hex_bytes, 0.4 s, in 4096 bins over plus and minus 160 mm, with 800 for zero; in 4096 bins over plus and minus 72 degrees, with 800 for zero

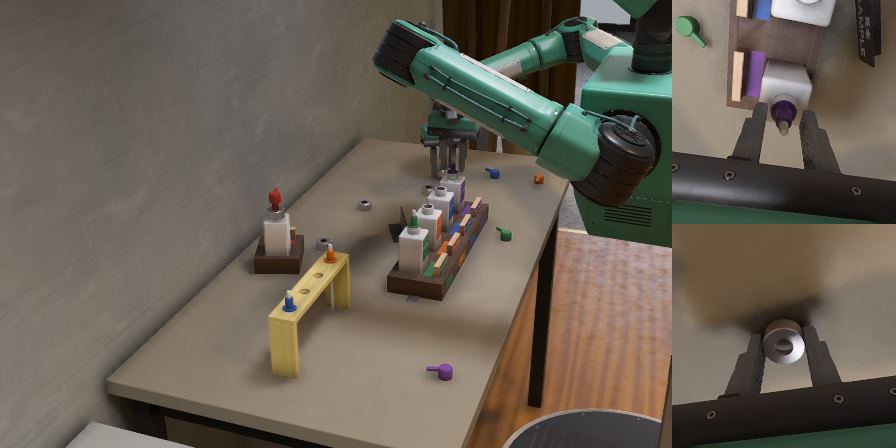R 256 842 2114, 0 100 0, 99 0 14, 35. L 245 721 1833, 0 100 0, -93 0 37, 30. Base. Camera 867, -1 43 91, 100 3 0

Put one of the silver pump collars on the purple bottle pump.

67B7B549F8047FC73EFEE8158136EC800800800B94800800800
